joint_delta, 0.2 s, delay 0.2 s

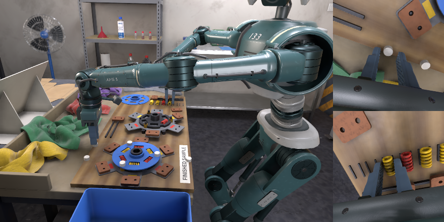R joints 90 55 -108 115 -98 74 -28, 399 -231 34, 0 0 -100, 100 -1 0, 20. L joints 86 11 -102 33 98 -79 32, 641 177 46, 1 1 -100, -17 99 0, 29. Torso joints 379. Base. Camera 366 847 455, 4 -91 -40, -100 -5 2

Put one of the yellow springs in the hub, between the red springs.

R500500500501500500500480 L500501500501500500501500 B500500500
